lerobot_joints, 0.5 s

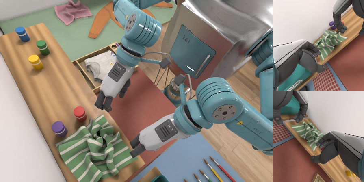R joints 97 0 -68 68 53 -88 50, 583 53 414, 2 0 -100, 98 21 2, 43, tips 15 18 124, 21 75 125, 4 76 125. L joints 87 40 -56 94 61 -88 42, 581 202 410, 1 -9 -100, -100 9 -1, 44, tips 15 -17 124, 21 -76 125, 4 -76 125. Torso joints 351. Base. Camera 715 248 866, -39 -35 -85, -79 61 11
{"right_j1.pos": 97.0, "right_j2.pos": -0.1, "right_j3.pos": -67.8, "right_j4.pos": 68.5, "right_j5.pos": 52.6, "right_j6.pos": -87.9, "right_j7.pos": 50.4, "right_grip.pos": 45, "right_thumb_x.pos": 15.1, "right_thumb_y.pos": 17.7, "right_thumb_z.pos": 124.4, "right_index_x.pos": 21.0, "right_index_y.pos": 75.5, "right_index_z.pos": 125.2, "right_middle_x.pos": 4.0, "right_middle_y.pos": 75.7, "right_middle_z.pos": 125.1, "left_j1.pos": 86.8, "left_j2.pos": 39.8, "left_j3.pos": -55.8, "left_j4.pos": 94.2, "left_j5.pos": 61.5, "left_j6.pos": -88.0, "left_j7.pos": 42.1, "left_grip.pos": 46, "left_thumb_x.pos": 14.9, "left_thumb_y.pos": -17.5, "left_thumb_z.pos": 124.5, "left_index_x.pos": 21.2, "left_index_y.pos": -76.3, "left_index_z.pos": 125.2, "left_middle_x.pos": 4.1, "left_middle_y.pos": -76.4, "left_middle_z.pos": 125.0, "t1.pos": 351.0, "forward.pos": 0.0, "left.pos": 0.0, "turn_left.pos": 0.0}

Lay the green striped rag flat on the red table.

{"right_j1.pos": 103.0, "right_j2.pos": -8.2, "right_j3.pos": -77.7, "right_j4.pos": 42.6, "right_j5.pos": 62.7, "right_j6.pos": -73.2, "right_j7.pos": 40.2, "right_grip.pos": 45, "right_thumb_x.pos": 15.2, "right_thumb_y.pos": 17.5, "right_thumb_z.pos": 124.4, "right_index_x.pos": 21.0, "right_index_y.pos": 75.3, "right_index_z.pos": 125.1, "right_middle_x.pos": 3.9, "right_middle_y.pos": 75.8, "right_middle_z.pos": 125.0, "left_j1.pos": 88.2, "left_j2.pos": 33.5, "left_j3.pos": -57.2, "left_j4.pos": 78.8, "left_j5.pos": 59.4, "left_j6.pos": -82.4, "left_j7.pos": 34.2, "left_grip.pos": 46, "left_thumb_x.pos": 14.9, "left_thumb_y.pos": -17.4, "left_thumb_z.pos": 124.7, "left_index_x.pos": 21.2, "left_index_y.pos": -76.3, "left_index_z.pos": 125.0, "left_middle_x.pos": 4.2, "left_middle_y.pos": -76.5, "left_middle_z.pos": 125.0, "t1.pos": 349.8, "forward.pos": 0.0, "left.pos": 0.0, "turn_left.pos": 0.0}
